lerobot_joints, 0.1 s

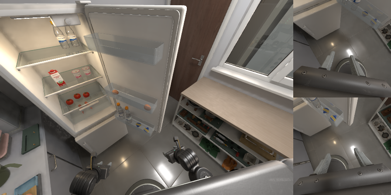R joints -28 10 -12 130 -4 -72 6, 319 -209 261, 47 10 -87, 24 -97 2, 73. L joints -20 27 -36 130 21 -72 8, 321 205 263, 48 -11 -87, -25 -97 -2, 47. Torso joints 924. Base. Camera 132 -15 975, 70 -14 -70, -19 -98 0
{"right_j1.pos": -27.7, "right_j2.pos": 10.5, "right_j3.pos": -12.4, "right_j4.pos": 130.1, "right_j5.pos": -3.6, "right_j6.pos": -71.7, "right_j7.pos": 6.1, "right_grip.pos": 66, "left_j1.pos": -19.5, "left_j2.pos": 26.9, "left_j3.pos": -35.5, "left_j4.pos": 130.2, "left_j5.pos": 21.4, "left_j6.pos": -72.1, "left_j7.pos": 8.0, "left_grip.pos": 42, "t1.pos": 924.0, "forward.pos": 0.0, "left.pos": 0.0, "turn_left.pos": 0.0}

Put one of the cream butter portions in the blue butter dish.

{"right_j1.pos": -27.8, "right_j2.pos": 10.3, "right_j3.pos": -12.4, "right_j4.pos": 130.2, "right_j5.pos": -3.2, "right_j6.pos": -71.7, "right_j7.pos": 5.6, "right_grip.pos": 66, "left_j1.pos": -19.7, "left_j2.pos": 26.6, "left_j3.pos": -35.5, "left_j4.pos": 130.3, "left_j5.pos": 22.2, "left_j6.pos": -72.0, "left_j7.pos": 7.0, "left_grip.pos": 42, "t1.pos": 924.0, "forward.pos": 19.6, "left.pos": -1.0, "turn_left.pos": -6.6}
